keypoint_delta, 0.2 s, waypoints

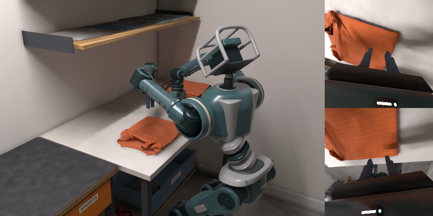R 85 685 1556, 0 97 -23, 50 20 84, 36. L -63 680 1645, 1 98 -22, 49 19 85, 36. Base. Camera 1595, 0 39 92, 100 -1 0

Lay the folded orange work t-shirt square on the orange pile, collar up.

R506516519506500499506499499 L507516517504500501505501500 B500500500
